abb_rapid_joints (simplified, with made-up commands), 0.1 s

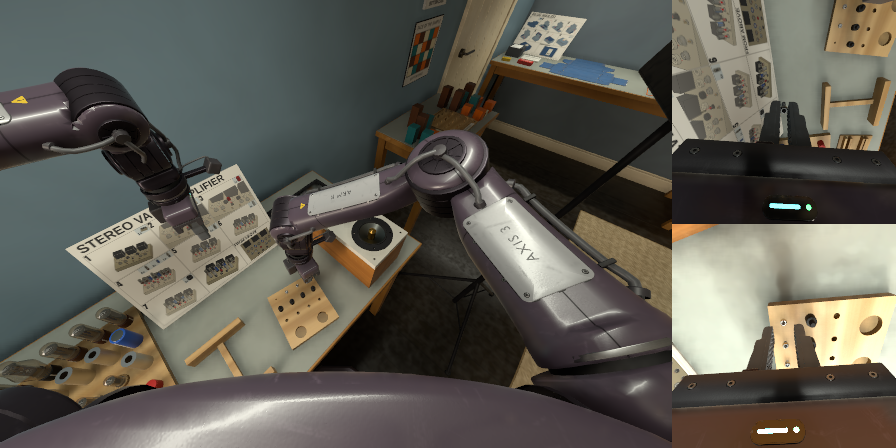R joints 94 -12 -123 77 -58 11 57, 424 94 881, 0 0 -100, -83 -56 1, 23. L joints 133 61 -128 114 -82 18 82, 430 306 1092, 0 0 -100, -83 -56 1, 8. Torso joints 804. Base. Head 0 52. Camera 131 3 1507, 61 0 -79, 0 -100 0
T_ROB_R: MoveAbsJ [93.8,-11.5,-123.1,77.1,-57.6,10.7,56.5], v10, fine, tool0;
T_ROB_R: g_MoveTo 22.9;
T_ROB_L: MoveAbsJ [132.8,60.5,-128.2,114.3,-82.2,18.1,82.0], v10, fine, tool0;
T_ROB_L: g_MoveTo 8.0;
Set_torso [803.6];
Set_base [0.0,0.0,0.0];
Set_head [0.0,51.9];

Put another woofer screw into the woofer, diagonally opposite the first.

T_ROB_R: MoveAbsJ [91.8,-12.3,-124.3,75.0,-56.7,10.1,55.6], v100, fine, tool0;
T_ROB_L: g_MoveTo 0.0;
Set_base [-0.1,0.0,0.0];
Set_head [-0.2,51.8];
